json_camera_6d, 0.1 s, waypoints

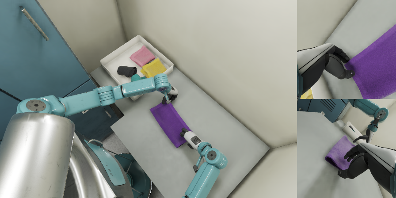R 199 216 889, -4 27 96, -52 -83 21, 44, tips 15 17 124, 21 76 125, 4 76 125. L 112 12 992, -22 58 78, -81 34 -48, 40, tips 15 -19 125, 21 -75 125, 4 -74 125. Base. Camera 1744, -7 -43 -90
{"right": {"position": [0.199, 0.216, 0.889], "rotation": [-0.851, 0.495, -0.176, -0.524, -0.827, 0.206], "gripper": 0.044, "thumb": [0.015, 0.017, 0.124], "index": [0.021, 0.076, 0.125], "middle": [0.004, 0.076, 0.125]}, "left": {"position": [0.112, 0.012, 0.992], "rotation": [0.540, 0.741, -0.399, -0.813, 0.337, -0.475], "gripper": 0.040, "thumb": [0.015, -0.019, 0.125], "index": [0.021, -0.075, 0.125], "middle": [0.004, -0.074, 0.125]}, "base": [0.000, 0.000, 0.000]}

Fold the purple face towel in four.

{"right": {"position": [0.204, 0.221, 0.884], "rotation": [-0.850, 0.498, -0.170, -0.527, -0.802, 0.281], "gripper": 0.044, "thumb": [0.015, 0.017, 0.124], "index": [0.021, 0.077, 0.125], "middle": [0.004, 0.077, 0.125]}, "left": {"position": [0.116, 0.007, 0.989], "rotation": [0.544, 0.738, -0.398, -0.818, 0.363, -0.445], "gripper": 0.040, "thumb": [0.015, -0.019, 0.125], "index": [0.021, -0.075, 0.125], "middle": [0.004, -0.075, 0.125]}, "base": [0.001, 0.000, 0.000]}
